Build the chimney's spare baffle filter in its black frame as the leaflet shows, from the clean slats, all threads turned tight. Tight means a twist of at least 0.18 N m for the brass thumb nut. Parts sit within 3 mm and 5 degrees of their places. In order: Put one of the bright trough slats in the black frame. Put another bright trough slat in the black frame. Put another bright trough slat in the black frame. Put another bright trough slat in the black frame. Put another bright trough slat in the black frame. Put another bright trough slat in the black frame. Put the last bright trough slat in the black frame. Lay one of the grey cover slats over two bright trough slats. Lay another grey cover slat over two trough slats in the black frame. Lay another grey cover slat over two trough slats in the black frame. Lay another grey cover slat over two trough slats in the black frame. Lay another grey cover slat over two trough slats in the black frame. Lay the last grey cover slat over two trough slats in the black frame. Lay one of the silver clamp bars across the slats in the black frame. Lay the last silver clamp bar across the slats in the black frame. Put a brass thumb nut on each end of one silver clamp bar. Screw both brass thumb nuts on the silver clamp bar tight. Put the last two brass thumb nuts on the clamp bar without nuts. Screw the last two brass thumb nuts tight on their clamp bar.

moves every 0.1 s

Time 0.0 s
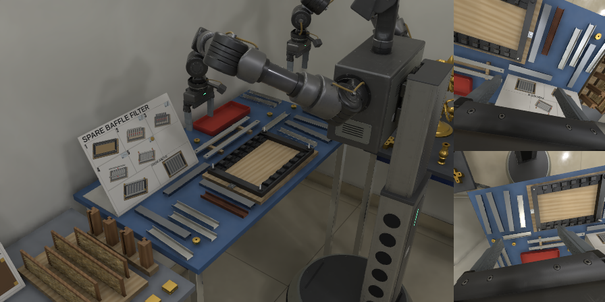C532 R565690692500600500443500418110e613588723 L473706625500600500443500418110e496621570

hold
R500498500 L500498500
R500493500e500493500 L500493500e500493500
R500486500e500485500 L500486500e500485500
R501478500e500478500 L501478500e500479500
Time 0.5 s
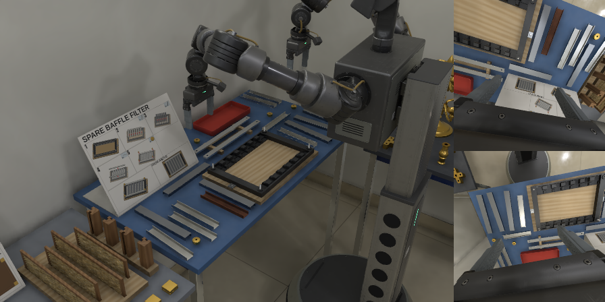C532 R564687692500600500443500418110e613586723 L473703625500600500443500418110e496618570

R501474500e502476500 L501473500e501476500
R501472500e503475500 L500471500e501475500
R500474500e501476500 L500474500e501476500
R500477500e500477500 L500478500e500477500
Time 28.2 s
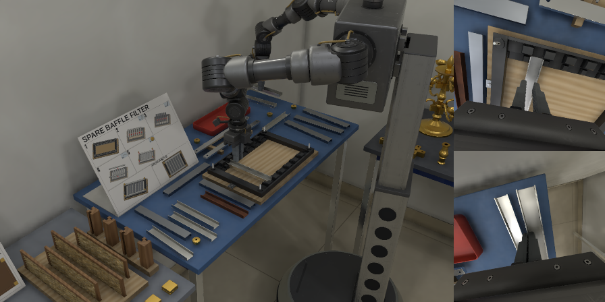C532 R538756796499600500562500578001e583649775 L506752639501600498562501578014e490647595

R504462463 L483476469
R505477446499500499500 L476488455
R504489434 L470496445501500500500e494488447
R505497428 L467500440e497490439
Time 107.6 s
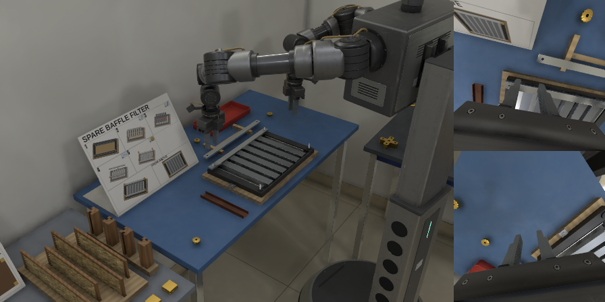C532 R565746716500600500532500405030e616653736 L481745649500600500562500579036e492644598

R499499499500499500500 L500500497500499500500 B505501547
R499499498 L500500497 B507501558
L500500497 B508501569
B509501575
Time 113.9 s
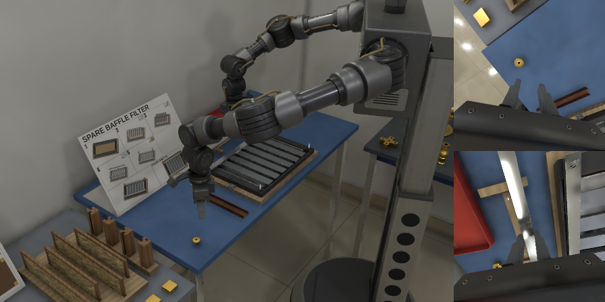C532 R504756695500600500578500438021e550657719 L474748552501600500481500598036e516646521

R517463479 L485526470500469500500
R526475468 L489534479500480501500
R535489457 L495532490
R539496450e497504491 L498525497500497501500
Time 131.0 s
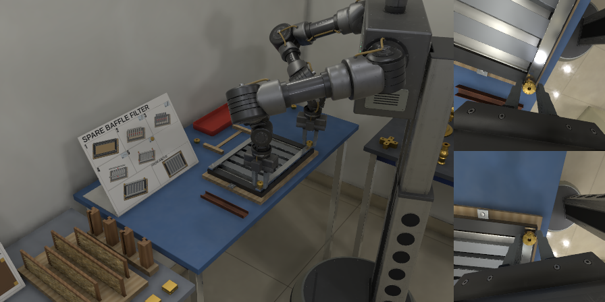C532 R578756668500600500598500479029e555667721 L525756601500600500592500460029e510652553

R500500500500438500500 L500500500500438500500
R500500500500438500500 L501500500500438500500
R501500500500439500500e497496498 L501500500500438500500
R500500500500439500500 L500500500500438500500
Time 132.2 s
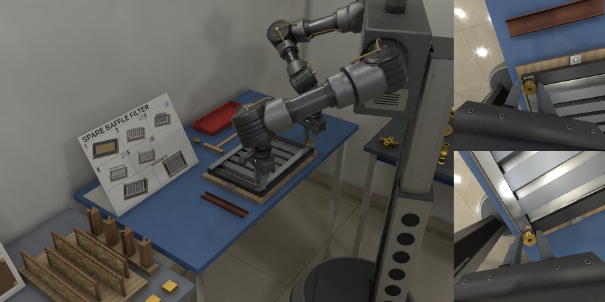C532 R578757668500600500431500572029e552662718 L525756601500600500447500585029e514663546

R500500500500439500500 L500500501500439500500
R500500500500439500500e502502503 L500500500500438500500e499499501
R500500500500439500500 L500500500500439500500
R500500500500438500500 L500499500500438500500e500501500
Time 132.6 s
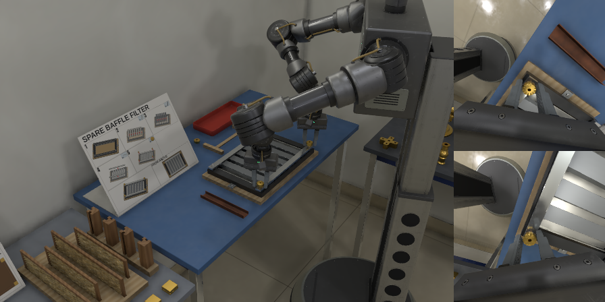C532 R578757668500600500400500496029e552662718 L525756601500600500401500516029e514663547

R500500500500439500500 L501500500500439499500e499498502
R500499500500439500500 L500500500500439500500
R500499500500438500500 L500500500500438500500e501502500
R500500500500442500471 L500500500500442500471
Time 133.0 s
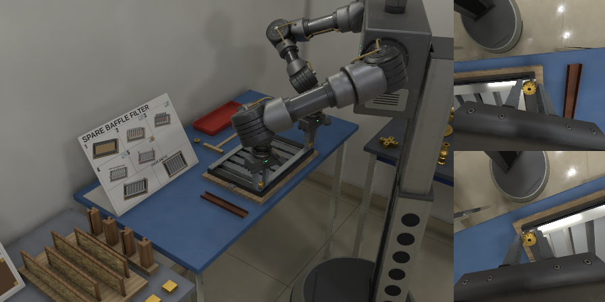C532 R578756668500600500436500423029e551661717 L525757601500600500422500437029e514664546

R500500500500462500500 L500500500500462499500
R500500500500484500500 L500500499500484500500
R500500500
hold
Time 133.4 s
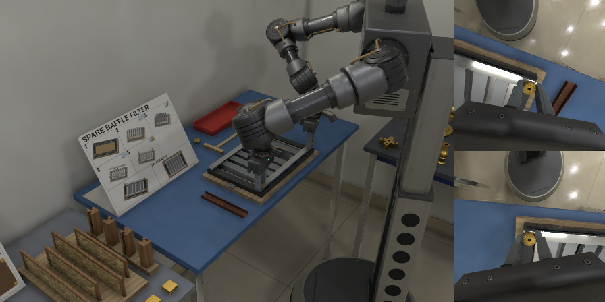C532 R578756668500600500466500406025e551660717 L525756601500600500448500415025e515665546

hold
R500500500500524500500 L500500500500524500500
R500500500500547499500 L500500500500547500500
R500500500500560500500 L500500500500560500500
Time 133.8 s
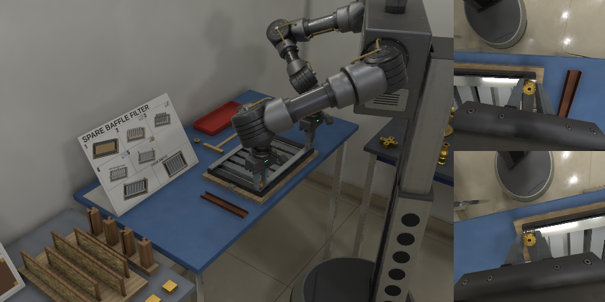C532 R578756668500600500432500427025e551661717 L525756601500600500419500442025e514664546

R500500500500561500500 L500500500500560500500e495489506
R500500500500562500500 L500500499500561500500
R500500500500562500500 L500500499500562500500
R500500500500561500500e503504503 L500500499500562500500
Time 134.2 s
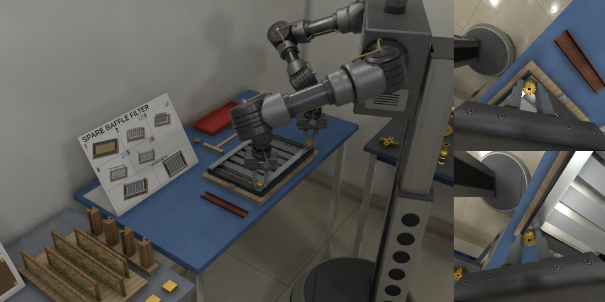C532 R578757668500600500400500502025e552663718 L525756601500600500402500522025e513660548

R500500500500562500500 L500500499500562500500
R500500500500562500500e502502503 L500500499500561500500e496487508
R501500500500562500500 L500500500500561500500
R501500500500562500500 L500500500500562500500
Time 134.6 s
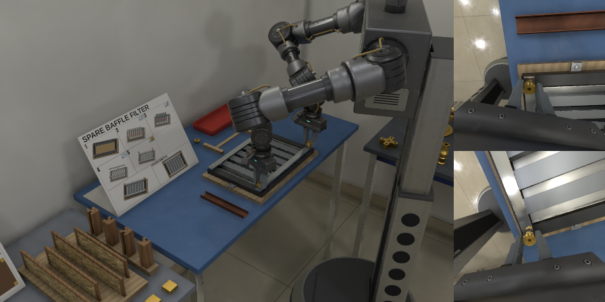C532 R578757668500600500436500577025e553664719 L525756601501600500451500587025e511655551

R501500500500562500500 L500500500500562501500
R501500500500561500500e502503502 L500500499500561501500e496488508
R501500500500562500500 L500500499500561500500
R501500500500562500500 L500500499500561500500
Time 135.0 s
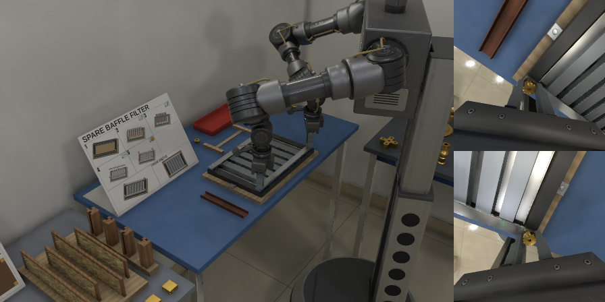C532 R578757668500600500515500599025e555666720 L525757601500600500532500595025e510651554

R501500500500562500500 L500500499500561500500
R501500500500561500500e502503502 L500500499500561500500e499497502
R501500500500561500500 L500500499500561500500
R501500500500561500500e495493496 L500500499500562500500e500502498
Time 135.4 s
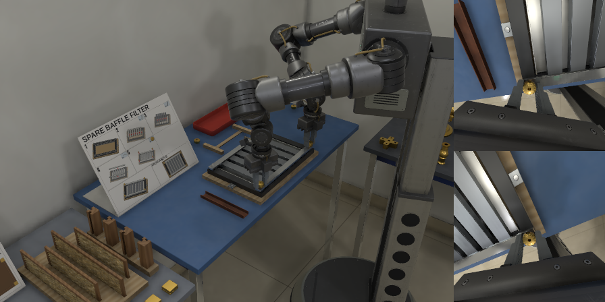C532 R578757668500600500584500554025e556668721 L525757601500600500592500539025e509649556

R501500500500561500500 L500500499500561500500
R501500500500561500500e497496498 L500500499500561500500e500500499
R500500500500562500500 L500500499500561500500e500500500
R500500500500562500500 L500500499500562500500
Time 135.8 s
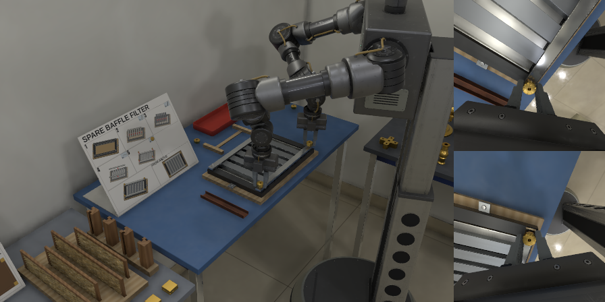C532 R578757668500600500599500485025e554666721 L525757601500600500594500467025e509649556

R500500500500562500500 L500500499500562500500e500500498
R500500500500562500500 L500500499500562500500
R500500500500558500510 L500500499500557500510
R500500500500538500505 L500500499500538500505
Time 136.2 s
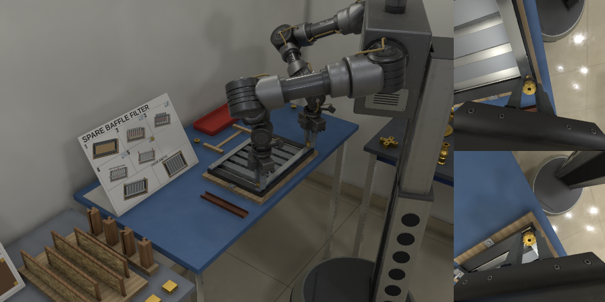C532 R578757668500600500548500412029e556668722 L525757601500600500532500405025e509648557

R500500500500516500500
R500500499500503500500 L500500500500503500500
hold
hold
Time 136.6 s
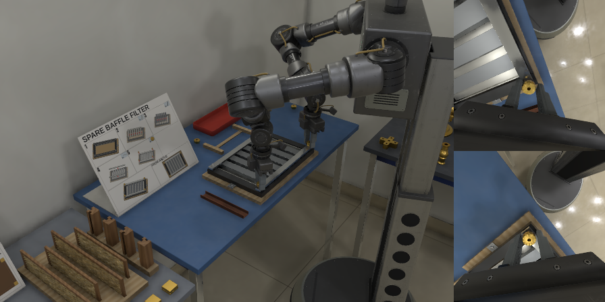C532 R578757668500600500542500409030e556669722 L525757601500600500526500403030e509647557

hold
hold
hold
R500500500500477500500e497496498 L500500500500477500500
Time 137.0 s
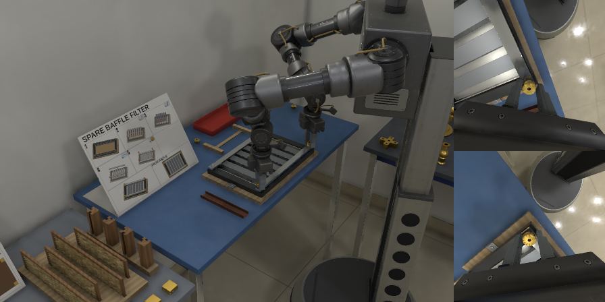C532 R578757668500600500544500410030e556669722 L525757601500600500527500404030e509647557

R500500500500453500500 L500500500500453500500
R500500500500439500500 L501500499500439500500
R501500500500439500500 L501500499500439500500
R500500500500439500500e497495497 L500500500500439500500
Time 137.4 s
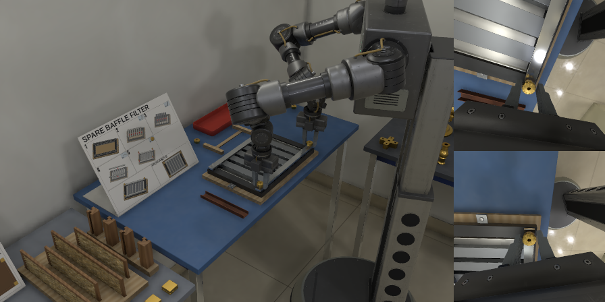C532 R578757668500600500595500470030e555667721 L525757601500600500589500454030e510651554

R500500500500439500500 L500500500500439500500
R500500500500439500500 L500500500500439500500
R500500500500439500500 L500500500500439500500
R500499500500438500500e496495497 L500500500500438500500
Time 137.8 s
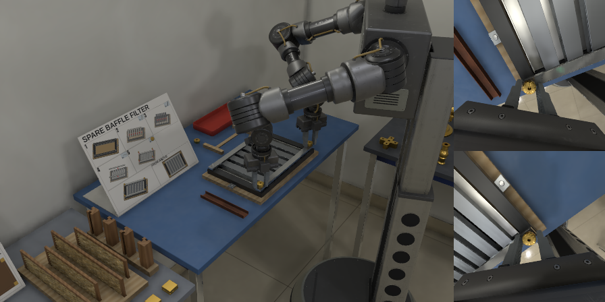C532 R578757668500600500586500551030e554666720 L525757601500600500594500535030e511656550

R500499500500438500500 L500500500500438500500
R500500500500439500500 L501500500500439500500e503508497
R500500500500438500500 L500500501500438500500
R500500500500438500500e497496497 L500500501499438500500
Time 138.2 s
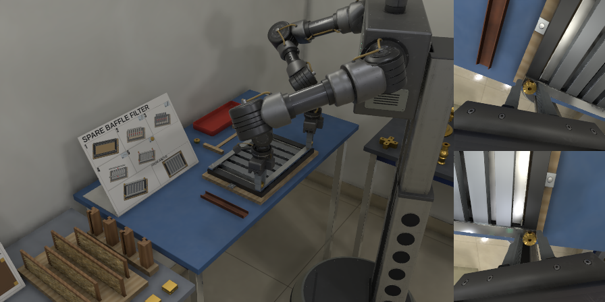C532 R578757668500600500519500598030e553664719 L525757601500600501536499593030e513660548

R501500500500438500500 L500500500499438500500
R500500500499438500500e497494498 L500500500500438500500
R500500500499439500500 L501501499500439500500e502504497
R500500500500439500500 L500500500500439500500e500499500
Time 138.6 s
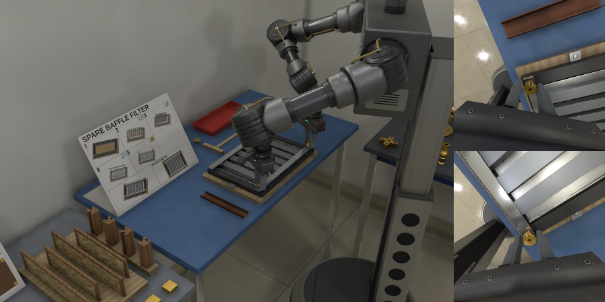C532 R578757668500600500439500579030e552662718 L525757601500600500454500589030e514664546

R500500500500439500500 L500499500500439500500
R500500500500439500500e502504503 L500500500500439500500e500500501
R500499500500438500500 L500500500500438500500e499498502
R501500500500438500500 L500500501500439500500
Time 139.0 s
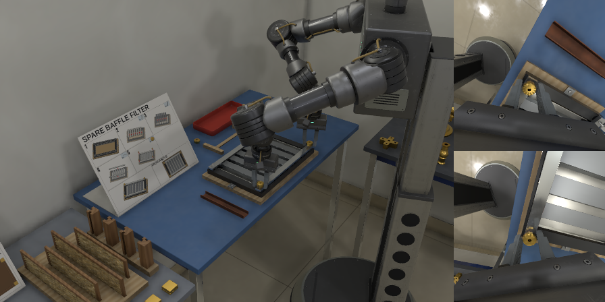C532 R578757668500600500400500507030e552662718 L525757601500600500403500524030e514663547

R500500501500438500500 L501500501500438500500e499498501
R500500500500439500500 L500500499500438499500
R500499499500438500500 L499499500500438499500e500500500
R500500500500438500500 L500500499500438499500e500500501
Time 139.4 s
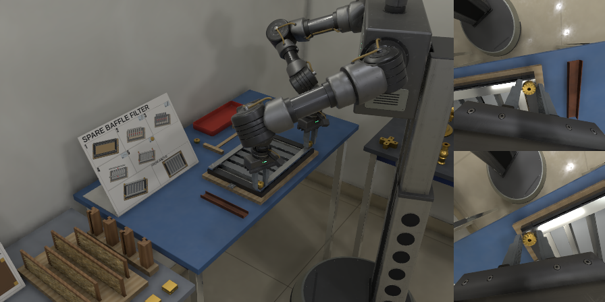C532 R578757668500600500429500430030e551661717 L525757601500600500418501443030e514664546

R500500500500442500470 L501500500499442500470
R500500500500462500500 L501500500500462500500e500500501
R501500500500483500500 L500500500500484500500
L500500500500497500500
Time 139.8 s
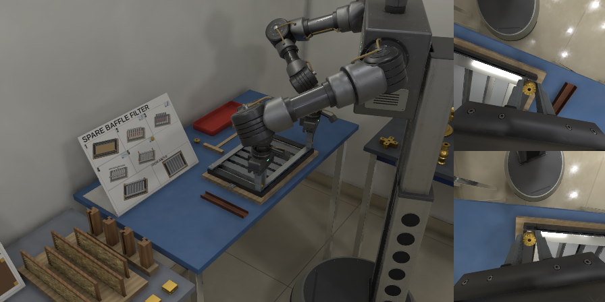C532 R578757668500600500466500406025e550660716 L525757601500600500450500413025e514663547

hold
hold
R500500500500524500500 L500500500500524500500
R500500500500548500500 L500500500500547500500
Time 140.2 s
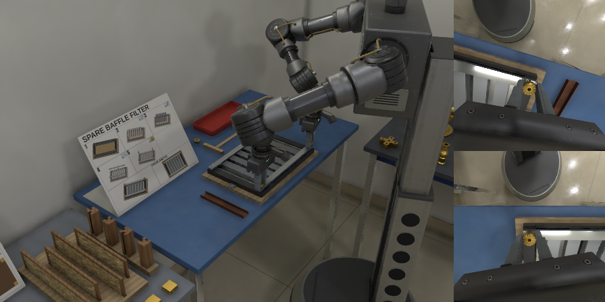C532 R578757668500600500449500414025e550660716 L525757601500600500434500424025e514663547

R500500500499561500500 L500500500500561500500
R500500500499562500500 L500500500500562500500e495488505
R500500500500562500500 L500500500500562500500
R500500500500561500500 L500500500500561500500
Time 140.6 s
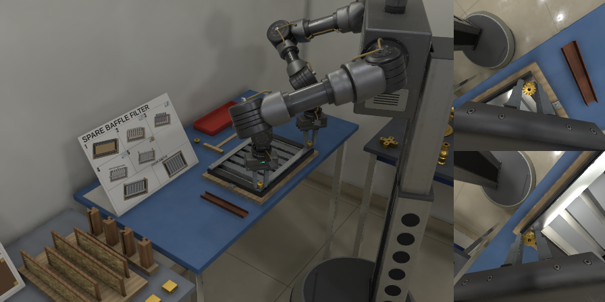C532 R578757668500600500402500482025e552662718 L525757601500600500400500499025e512659549

R500500500500561500500 L500500500500561500500e496489506
R500500500500561500500 L500500500500561500500
R500500500500562500500e502503503 L501500500500562500500
R500500500500562500500 L501500500500562500500
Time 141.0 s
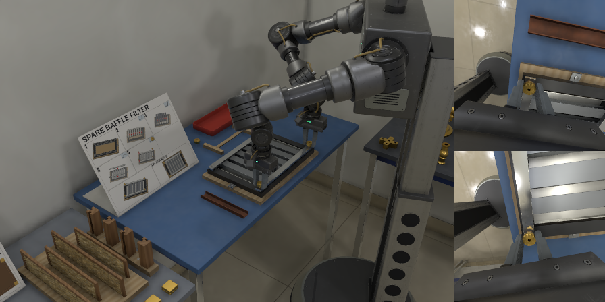C532 R578757668500600500421500561025e553664719 L525757601500600500433500574025e511655551

R501500500500562500500 L501500500500562500500e496487508
R501500500500561500500 L501500500500561500500
R501500500500562500500e502503502 L501500500500562500500
R501500500500562500500 L501500500500562500500
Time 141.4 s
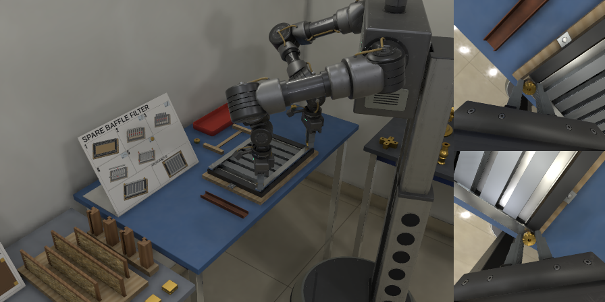C532 R578757668500600500493500600025e554666720 L525757601500600500510500599025e510650555

R501500500500561500500 L501500499500561500500e499497501
R501500500500562500500 L501500499500562500500
R501500500500562500500 L501500499500562500500e500501498
R501500500500562500500 L501500499500563500500
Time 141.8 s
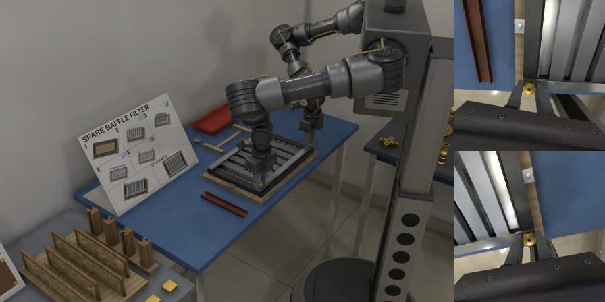C532 R578757668500600500570500571025e555668721 L525757601500600500582500558025e509649556

R501500500500561500500e499497499 L501500499500562500500e500501498
R501500500500562500500e494491496 L501500499500561500500e501501498
R501500500500561500500 L501500499500561500500
R500500500500561500500 L500500499500561500500e500501497
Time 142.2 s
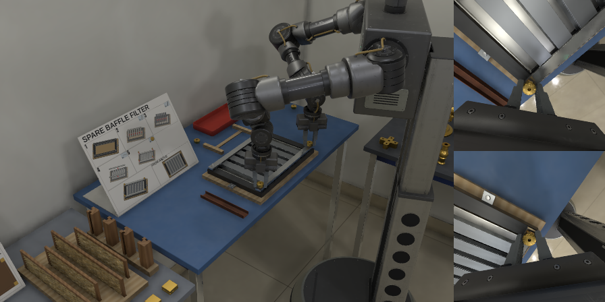C532 R578757668500600500600500505025e555666720 L525757601500600500599500488025e509649556

R500500500500562500500 L500500499500562500500
R500500500500562500500e502503501 L500500499500562500500e501503496
R500500500500562500500 L500500499500561500500
R500500500500558500510 L500500499500558500510
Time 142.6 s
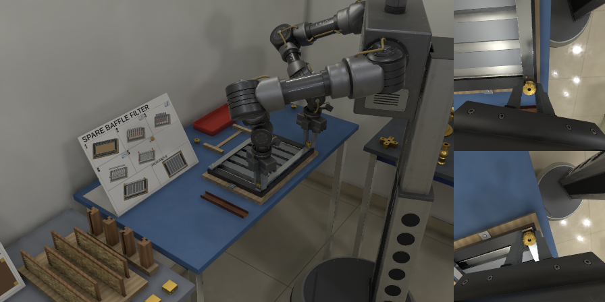C532 R578757668500600500562500422025e556667721 L525757601500600500548500412025e509649556

R500500500500539500505 L500500499500539500505
hold
R500500499500503500500 L500500500500503500500
hold
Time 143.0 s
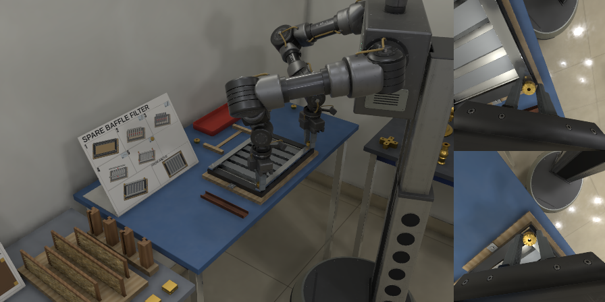C532 R578757668500600500542500409030e556668722 L525757601500600500526500403030e509647557

hold
L500499500
hold
hold
hold
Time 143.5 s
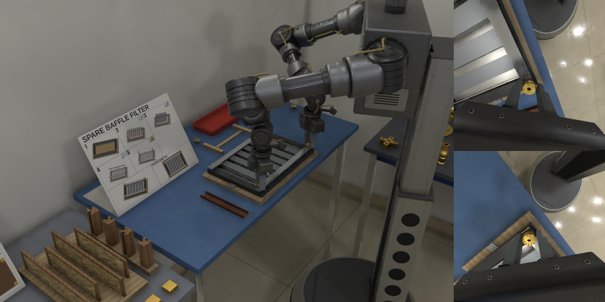C532 R578757668500600500542500409030e556669722 L525757601500600500526500403030e509647557

R500500500500476500500 L500500500500476500500
R500500500500453500500e497495498 L500500500500453500500
R500500500500439500500 L500500500500439500500
R500499500500439500500 L500500500500439500500
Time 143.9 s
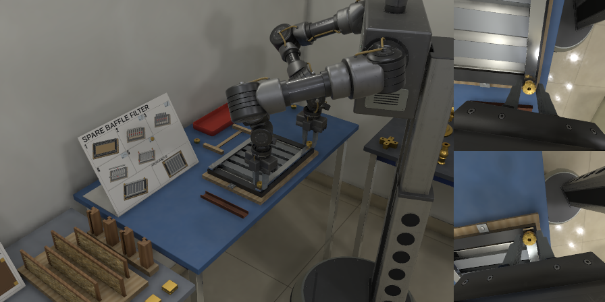C532 R578757668500600500587500450030e555667721 L525757601500600500577500436030e509650554

R501500500500439500500 L500501500500439500500
R501500500500438500500e496495497 L500500500500438500500
R500500500500439500500 L500500499499439500500
R500500500500439500500 L500500500499439500500
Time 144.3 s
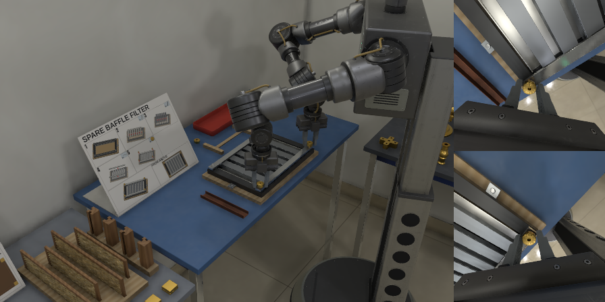C532 R578757668500600500595500531030e554666720 L525757601500600500599500514030e511655551

R500500500500438500500 L500501500500438500500
R500500500500438500500e496495497 L500500500500438500500
R500499500500439500500 L501500500500439500500
R500500500500438500500 L501500500500439500500e503508497
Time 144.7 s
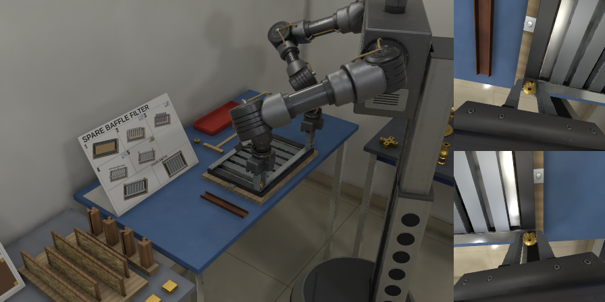C532 R578757668500600500549500587030e553664719 L525757601501600500563499578030e513660548

R500500501500439500500 L500500500500439500500
R500500500499439500500 L500499500499438500500
R500500500499439500500e497493498 L500500500499438500500
R501500500500439500500 L500500500500439500500e501502500
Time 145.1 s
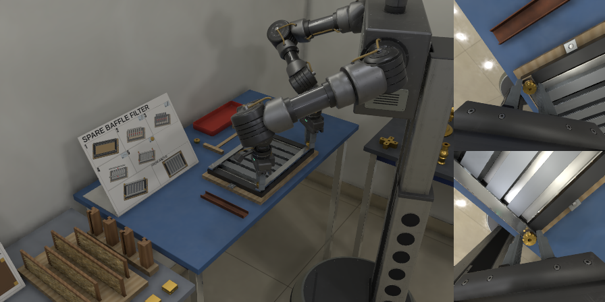C532 R578757668500600500467500594030e552662718 L525757601500600500483500599030e514664547

R500500500500439501500 L500500500500439500500
R500499499500438500500e502503503 L500500500500439500500e501502500
R500500501500438500500e506507507 L500500500500439500500e499498502
R501500501500438500500 L500500500499438500500
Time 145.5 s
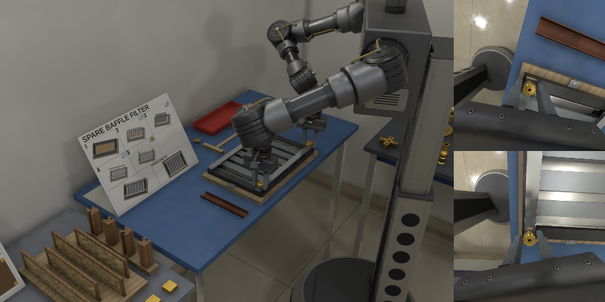C532 R578757668500600500407500538030e552662718 L525757601500600501416500554030e514664546

R501500501500438500500 L500500501499438500500e499499502
R500500500500438500500 L501500500500438500500e499498501
R499500499500439500500 L500500499500439500500
R500500499500439500500 L500500499500439500500e500500499
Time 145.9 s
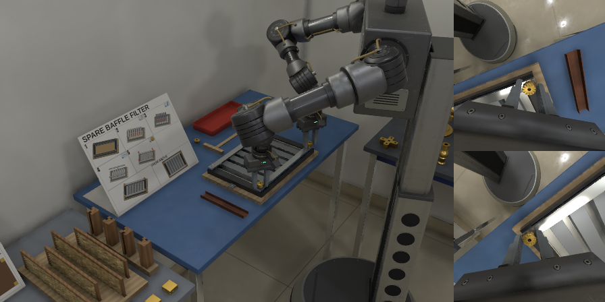C532 R578757668500600500416500446030e551662718 L525757601500600500408500462030e514664547

R500499500500439500500 L500500500500439500500e499498501
R500500501500443500470 L500499501500443500470
R500500501500462500500 L501500501500462500500
L500500500500483500500
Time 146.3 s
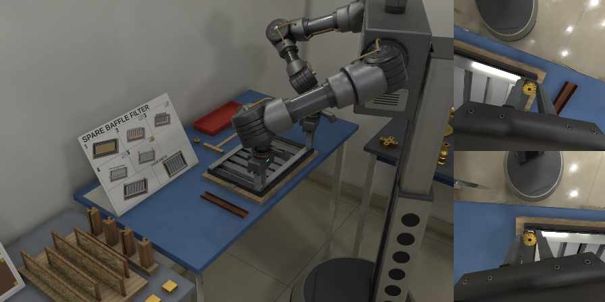C532 R578757668500600500465500406025e551661717 L525757601500600500449500414026e514664547

R500500499500497500500
hold
hold
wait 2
R501500500500523500500 L500500500500524500500
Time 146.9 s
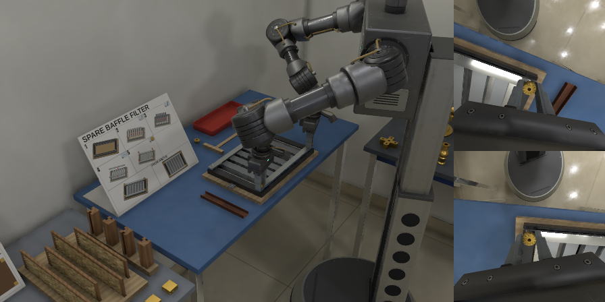C532 R578757668500600500466500406024e551661717 L525757601500600500450500413025e515664547

R501500500500547500500 L500500500500547500500e496490503
R501500500500561500500 L500500500500561500500
R501500500500562500500e501502502 L500500500500561500500
R500500500500562500500 L500500500500562500500
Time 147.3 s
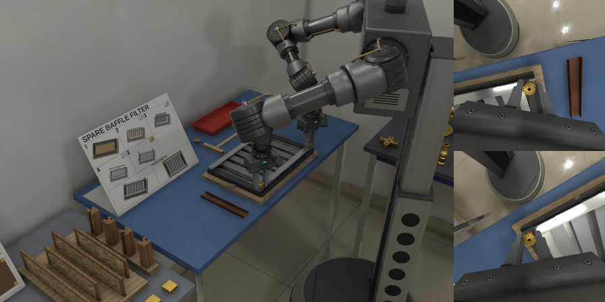C532 R578757668500600500412500452024e552662718 L525757601500600500405500468025e513661548

R500500500500562500500 L500500500500561500500e495488505
R500500500500562500500 L500500500500562500500
R500500500499561500500 L500500500500562500500
R500500500499562500500 L500500500500562500500
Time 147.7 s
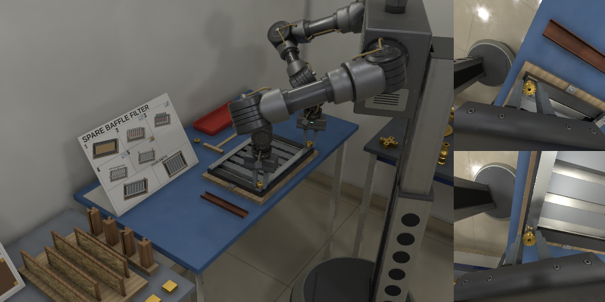C532 R578757668500600500406500533024e553664719 L525757601500600500413500550025e511657550

R500500500500562500500e502503502 L500500500500561500500e496487508
R500500500500561500500 L501500500500561500500
R500500500500561500500 L501500500500562500500
R500500500500562500500 L501500500500562500500
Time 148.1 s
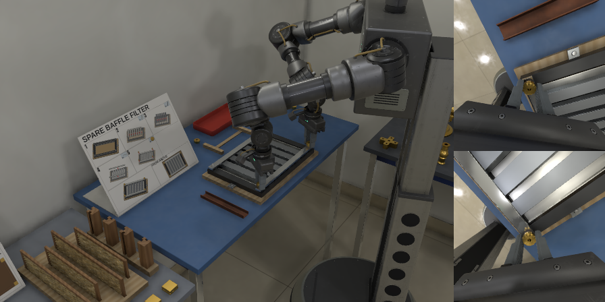C532 R578757668500600500453500588024e554665720 L525757601500600500469500595025e510652553

R500500500500562500500e501503501 L501500500500561500500e497487509
R500500500500562500500 L501500499500561500500e498493505
R500500500500562500500 L501500499500562500500
R500500500500562500500 L501500499500562500500e500500499
